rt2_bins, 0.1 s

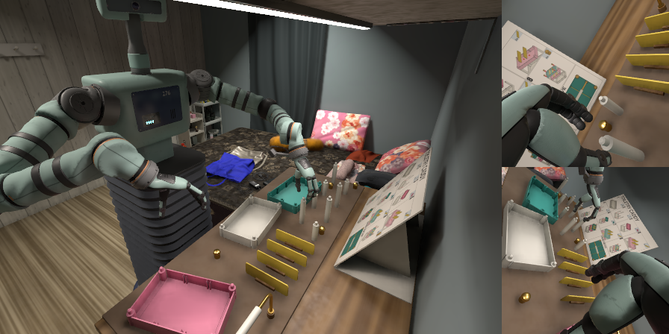R 421 -212 1020, 5 7 -100, 61 78 9, 81, tips 13 -10 103, 18 89 104, 3 90 105. L 582 152 935, 0 0 -100, -92 39 0, 38, tips 13 -14 105, 18 -65 105, 4 -64 105. Base. Camera 852 -509 1374, -53 72 -44, 81 59 -2

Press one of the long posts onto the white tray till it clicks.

0 128 128 128 128 128 128 0 128 128 128 128 128 128 128 128 128 128 128 119 128 128 128 164 128 126 128 128 130 128 128 130 128 128 128 128
